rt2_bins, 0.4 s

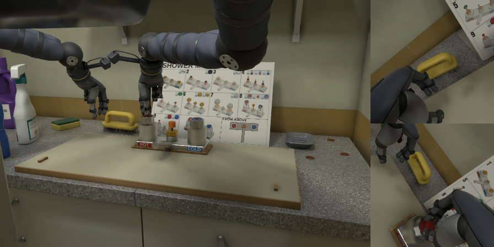R 608 82 130, -1 0 -100, 91 41 0, 11, tips 15 32 124, 24 56 125, 6 59 125, -10 43 56, -22 42 51. L 641 269 110, 0 0 -100, -100 -1 0, 34, tips 15 -22 125, 24 -71 125, 6 -72 126, -10 -40 66, -21 -39 59. Camera -262 -254 335, 94 23 -26, 23 -97 -1

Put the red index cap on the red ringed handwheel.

0 128 128 127 128 128 128 226 128 118 131 129 132 130 128 134 130 128 128 128 128 128 128 128 128 128 128 128 128 164 128 128 128 128 128 128 128 128 128 128 128 128 128 128 128
